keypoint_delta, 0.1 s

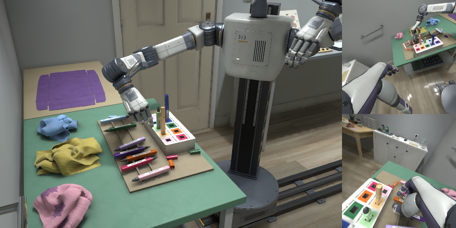R -81 527 988, 33 94 13, 42 -2 -91, 13, tips 15 27 124, 15 66 126, 7 43 74, -10 41 66, -21 39 59. L 434 294 1011, 0 98 21, 79 -12 59, 96, tips 15 12 123, 21 -106 124, 4 -106 125, -13 -107 122, -28 -104 102. Base. Camera 1456, 0 45 89, 100 0 0

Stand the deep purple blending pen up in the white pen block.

R507517500463511485464511486t500500500i499501500m500500499r500500500l499500500 L500500500 B500500500
